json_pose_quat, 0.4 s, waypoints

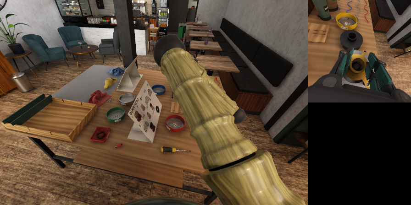R 585 -659 179, 53 -46 -71, -66 -75 0, 42. Base. Head -16 40. Camera 132 -24 818, 74 -21 -64, -27 -96 0
{"arm": {"position": [0.585, -0.659, 0.179], "rotation": [0.131, 0.866, -0.325, 0.356], "gripper": 0.042}, "base": [0.000, 0.000, 0.000], "head": [-0.278, 0.698]}

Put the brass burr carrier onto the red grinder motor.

{"arm": {"position": [0.585, -0.658, 0.176], "rotation": [0.132, 0.866, -0.321, 0.359], "gripper": 0.033}, "head": [-0.277, 0.697]}
